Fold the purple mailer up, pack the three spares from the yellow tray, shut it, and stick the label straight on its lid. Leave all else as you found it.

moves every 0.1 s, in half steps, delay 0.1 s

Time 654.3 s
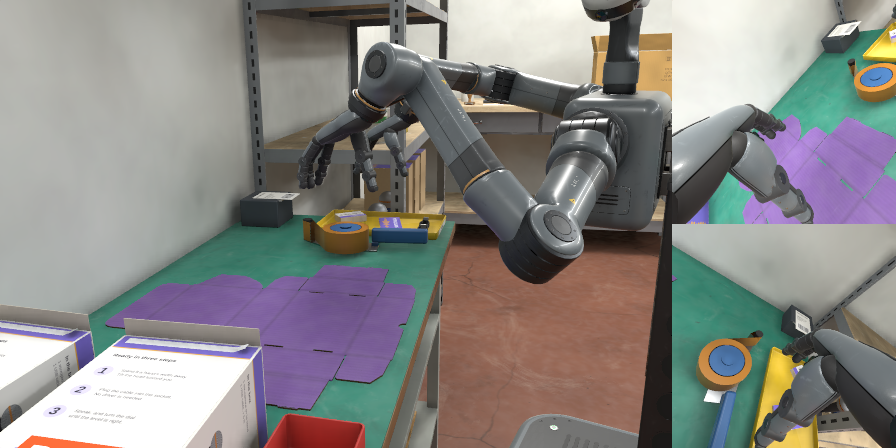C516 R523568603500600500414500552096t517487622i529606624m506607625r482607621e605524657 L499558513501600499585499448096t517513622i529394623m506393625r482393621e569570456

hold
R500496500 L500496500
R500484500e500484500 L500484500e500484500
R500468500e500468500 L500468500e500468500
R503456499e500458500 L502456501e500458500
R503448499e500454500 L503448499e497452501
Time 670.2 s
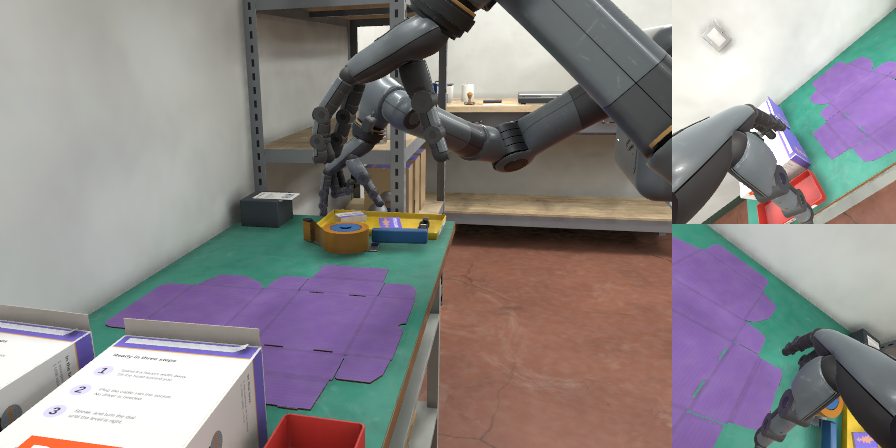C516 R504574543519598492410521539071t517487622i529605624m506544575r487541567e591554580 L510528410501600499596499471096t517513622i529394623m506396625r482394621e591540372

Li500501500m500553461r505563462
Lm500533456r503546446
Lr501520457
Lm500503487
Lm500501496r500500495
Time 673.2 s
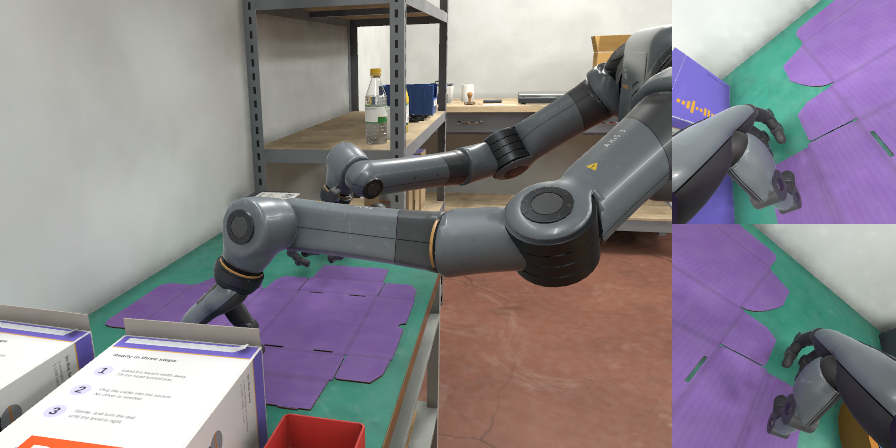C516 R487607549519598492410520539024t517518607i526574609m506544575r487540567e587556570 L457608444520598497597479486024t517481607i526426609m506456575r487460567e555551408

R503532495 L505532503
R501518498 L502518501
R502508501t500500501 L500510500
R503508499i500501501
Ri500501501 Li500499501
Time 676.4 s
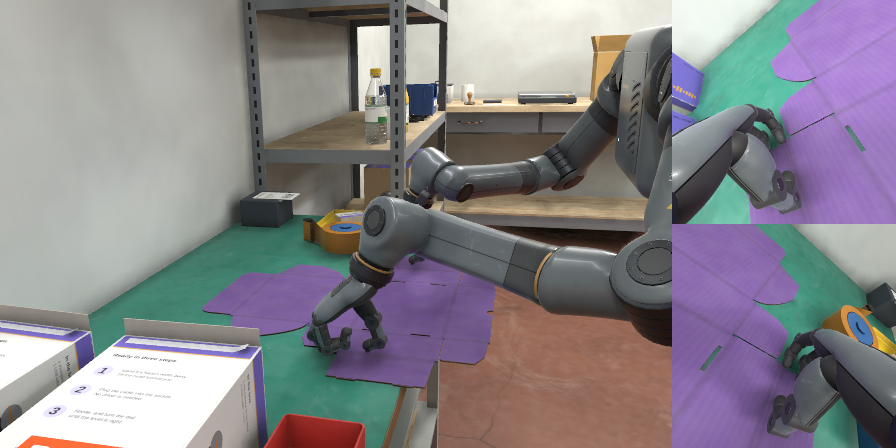C516 R529612558518598492410520539023t517518608i526572609m506544575r487540567e625568592 L501613460519598498597480487024t517481607i526427609m506456575r487460567e579562392

R489504505 L491508506 B494500500
R486504507 L488508507 B491500500
R480504508i500503501 L483508508i500499501 B489500500
R477504509 L480508508 B488500500
R474504509i500504501 L477508509i500498501 B487500499
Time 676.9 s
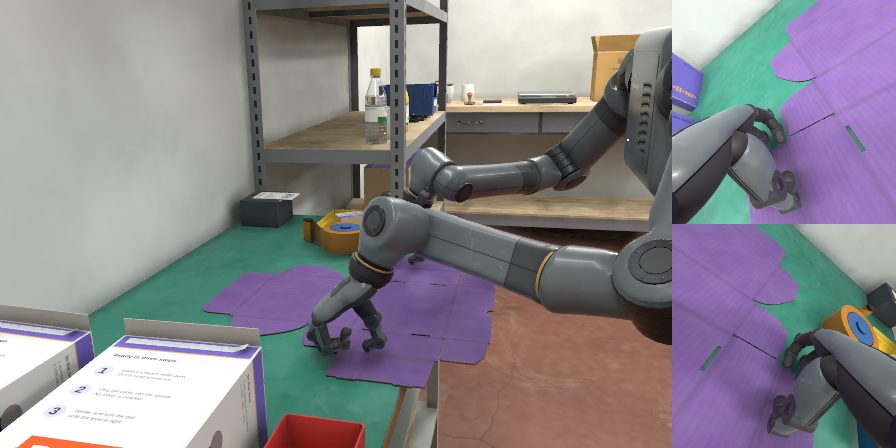C516 R529612558518598492410520539024t517518608i526573609m506544575r487540567e626567590 L501613460520598498597480487024t517481607i526427609m506456575r487460567e580562393

R471504512 L473508511i500499502 B485500499
R468504512 L472508510i500498502 B484500500
R471504512 L473508511 B485500500
R471504512 L474508509 B486500500
R471504512 L474508509 B486500500
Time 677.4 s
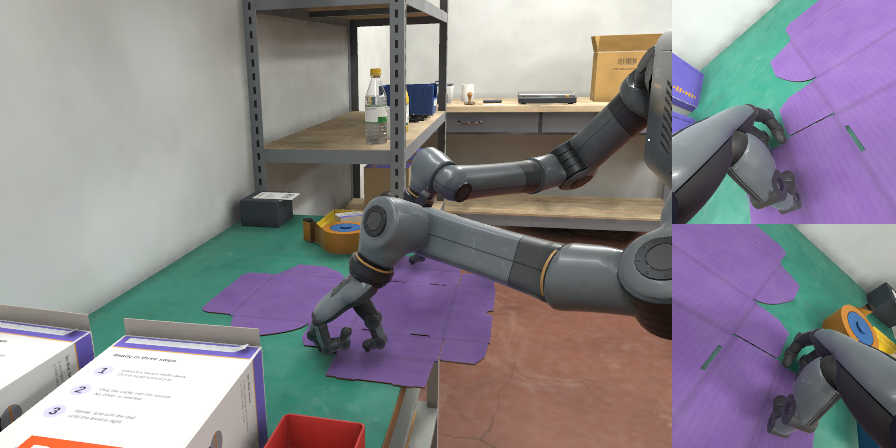C516 R530612558518598492410520539024t517518608i526574608m506544575r487540567e628566585 L501613460520598498597480487024t517481607i526427609m506456575r487460567e582562396

R474504509i500503502 L477508509 B487500500
R480504508i500504502 L483508508i500497501 B489500500
R483504508 L486508507 B492500500
R487506508 L489508505i500498501 B494500500
R491506506 L492508504 B496500500
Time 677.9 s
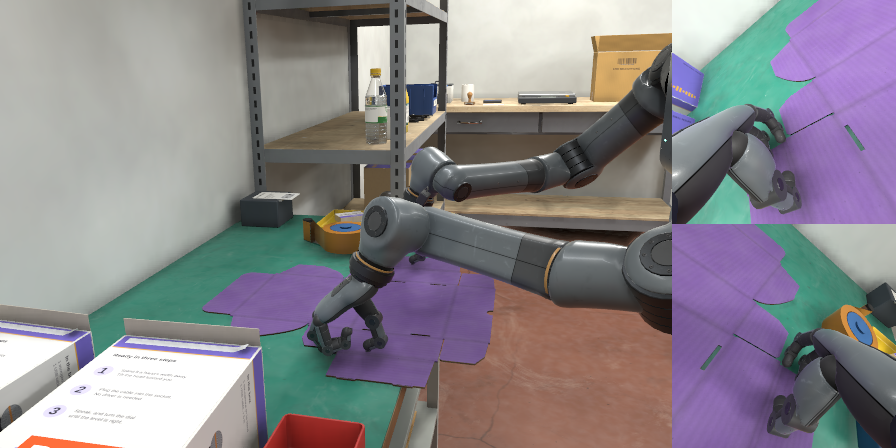C516 R530612558518598492410520539024t517518608i527575609m506544575r487540567e629565583 L501613460520598498597480487024t517481607i526426609m506456575r487460567e584562398

Ri500503501 L498508503i500498502
hold
Ri500502501
hold
hold
R494486506500500500500 L491486499500500500500t500504500i501494501
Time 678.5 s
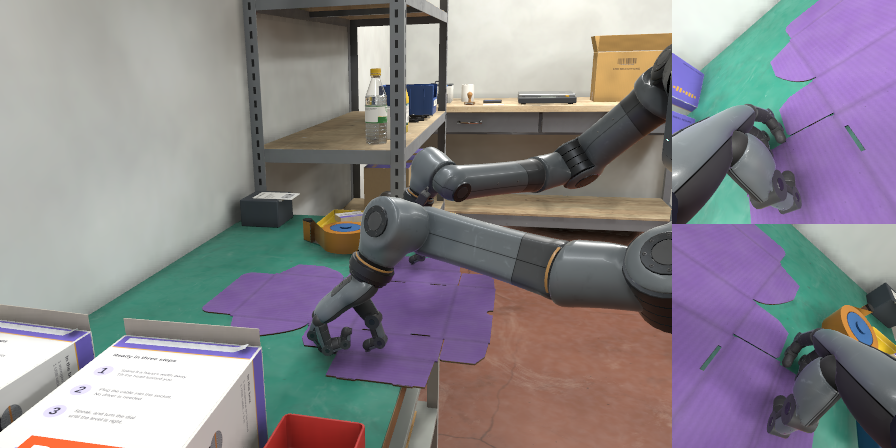C516 R530612558518598492410520539024t517518608i526574609m506544575r487540567e629565582 L501613460520598498597480487024t517481607i526426609m506456575r487460567e584561398

R491470511 L485470497t500510508i501486509
R492462509i500499500 L489462498t499513514i501484514
R500466500500500500500i500498499 L497464501500502500500t499517515i501485513
R516472477502496508500 L501466510502516501500t500517509i501491507
R529480457503492517500 L502472518503530502500i500494502
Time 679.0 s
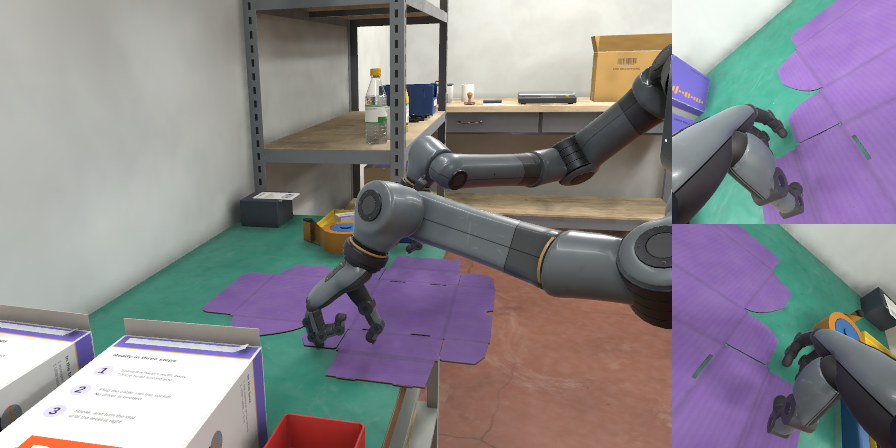C516 R528605559518598492410520539025t517518608i527575610m506544575r487540567e628563583 L499606460519598498597480486047t516495621i528407623m506456575r487460567e582560397

R537488448504490519500 L503476524503538502500
R537492448502490518500 L505478525503538502500
R537496448503490517500 L506482528503538502500
R535496447505490518500 L507486529505538503500
R538498446504490519500 L509492530505538503500
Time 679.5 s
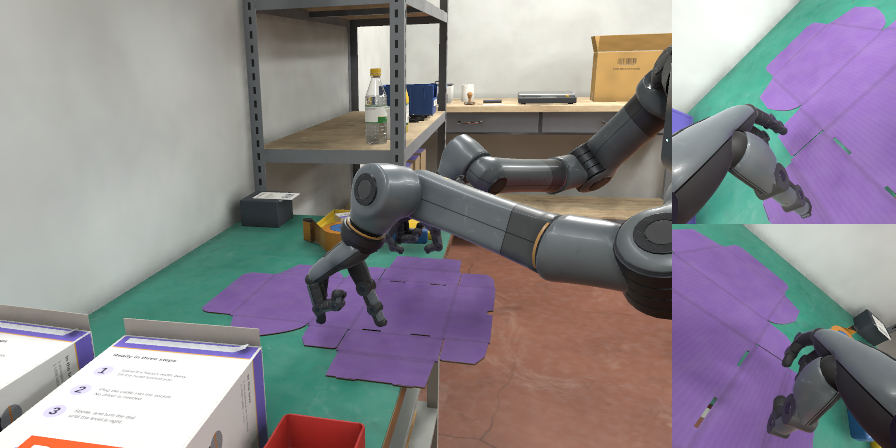C516 R537602547502600496405503532024t517518608i526574609m506544575r487540567e638567584 L500600466516599495588483455062t517507624i528401625m506456575r487460567e580556396

R538500446504490519500e538512501 L511494531505538503500
R540500447502490518500 L513496530505538503500
R537498448502490518500 L515498532505538503500
R539500449504490519500 L515500532503538502500
R540500447504490519500 L513500530503536502500
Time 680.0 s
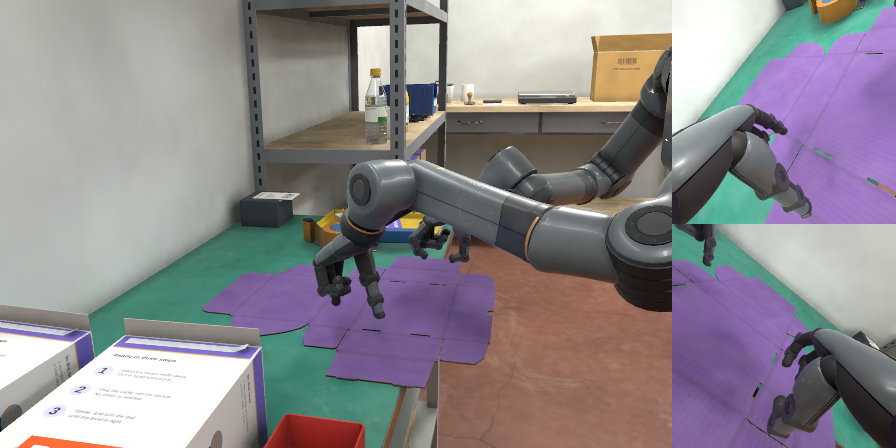C516 R546601532484599499404485523024t517518608i526574609m506544575r487540567e648571583 L503599474511599494566488426062t517507624i528401625m506456575r487460567e578555397

R540500447502488518500 L513500530505536503500
R540498447502488518500 L515500532505538503500
R539498449504490519500e527508492 L515500532503538502500
R540500447504490519500e526508491 L513504530502538504500
R540502447504490519500e527510489 L513510530505538503500
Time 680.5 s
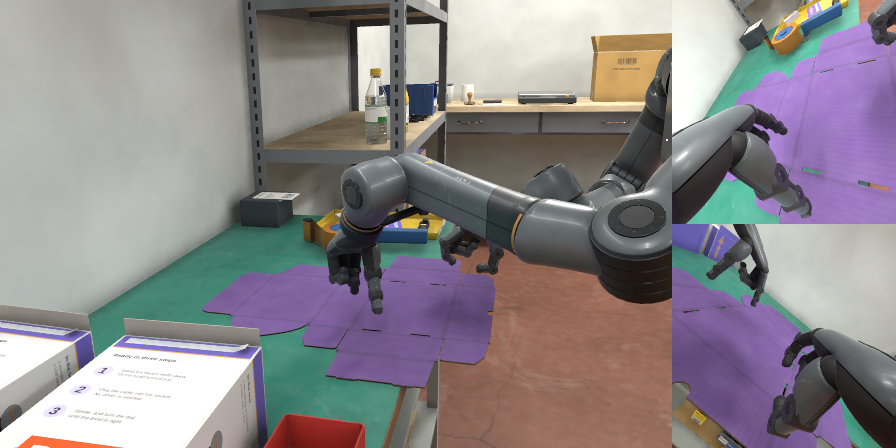C516 R557600517465594500407465512024t517518608i526574609m506544575r487540567e659575580 L507599483506600494533492406062t517507624i528401625m506456575r487460567e574553402

R537506448502490518500e525510488 L511514527505538503500
R530516451502490518500 L508520517503538502500
R524528453504490519500 L505526511503536502500
R512542464504490519500 L504532505503536502500
R501552474502490518500 L501532503504536505500
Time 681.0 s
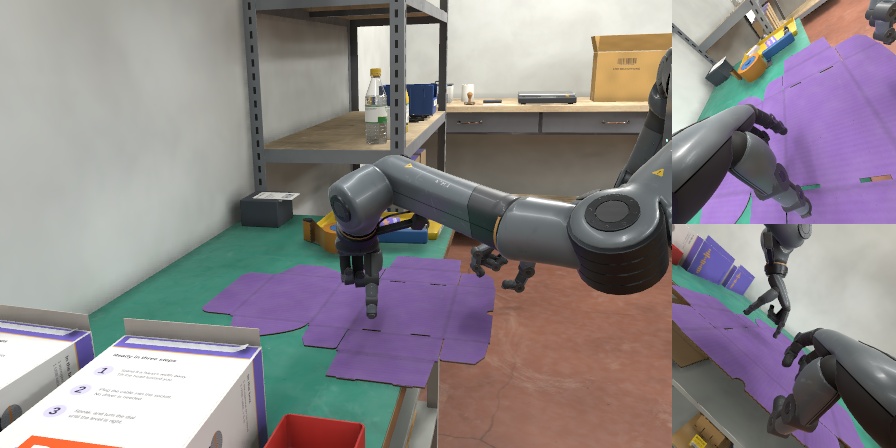C516 R565603505450587500413450503024t517518608i526574609m506544575r487540567e663578577 L509603488502600496502496400062t517507624i528401625m506456575r487460567e572554407

R495558482501492510500 L499530502502522504500
R492554490e487504491 L500528500
R483534496500500500500 L501526498
R472512498 L499524497500500500500
R458502506 L501524498
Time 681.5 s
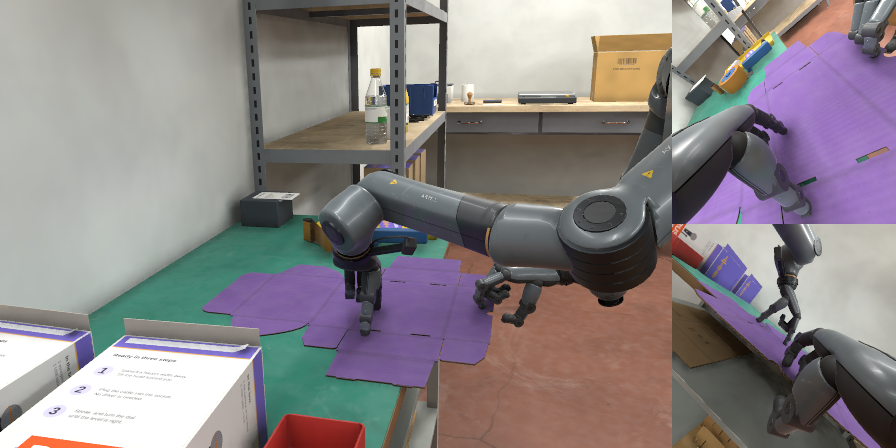C516 R562616500443582499418443498024t517518608i526574609m506544575r487540567e661579574 L509610489499600499485499401062t517507624i528400625m506456575r487460567e571555411

R452500511 Lt500495501i500505501m500500499r500500499
R465498510 Lt500491502i499509502m500500497r500500497
R486500503 Lt500489502i499511502
Li499510502m500500497r500500497
Lm500500497r500500497
